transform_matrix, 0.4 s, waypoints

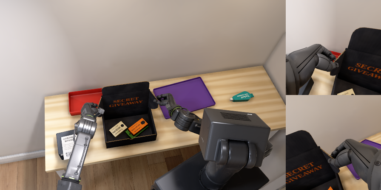R 505 -166 994, 71 48 -51, 56 -83 1, 0, tips 14 32 104, 16 44 106, 4 43 105, -10 39 101, -23 39 92. L 603 89 994, 17 -67 -72, -97 -25 0, 0, tips 14 -34 104, 18 -47 106, 3 -43 104, -10 -41 101, -23 -41 92. Base. Camera -7 291 2054, 45 -33 -83, -54 -84 4
right matrix: 0.423 0.561 0.712 0.505 0.294 -0.828 0.478 -0.166 0.857 0.007 -0.515 0.994; gripper: 0.000; thumb: 0.014 0.032 0.104; index: 0.016 0.044 0.106; middle: 0.004 0.043 0.105; ring: -0.010 0.039 0.101; little: -0.023 0.039 0.092
left matrix: 0.178 -0.969 0.172 0.603 -0.700 -0.247 -0.670 0.089 0.692 -0.001 -0.722 0.994; gripper: 0.000; thumb: 0.014 -0.034 0.104; index: 0.018 -0.047 0.106; middle: 0.003 -0.043 0.104; ring: -0.010 -0.041 0.101; little: -0.023 -0.041 0.092
base: 0.000 0.000 0.000

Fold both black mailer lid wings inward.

right matrix: 0.431 0.548 0.717 0.506 0.287 -0.836 0.467 -0.150 0.856 0.005 -0.517 0.994; thumb: 0.013 0.047 0.098; index: 0.017 0.033 0.102; middle: 0.004 0.038 0.102
left matrix: 0.191 -0.964 0.183 0.593 -0.696 -0.264 -0.667 0.076 0.692 0.000 -0.722 0.994; thumb: 0.013 -0.048 0.098; index: 0.017 -0.036 0.101; middle: 0.003 -0.041 0.103
